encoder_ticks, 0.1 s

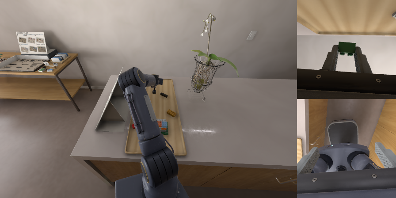R joints -41 18 1 60 -17 115 36, 369 -77 445, 0 0 -100, 0 -100 0, 110. L joints -79 -36 -138 78 76 -7 72, 262 854 104, 38 72 -57, -88 47 0, 30. Torso joints 581. Base. Head 76 44. Camera -8 82 679, 17 70 -70, 97 -24 0
1581,2254,2055,2728,1859,3355,2461,110,1153,1636,473,2941,2908,1965,2873,30,581,0,0,2048,2912,2549

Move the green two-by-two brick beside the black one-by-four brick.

1581,2254,2055,2727,1859,3356,2461,110,1189,1637,508,2981,2743,1952,3024,1,581,0,0,2048,2912,2549
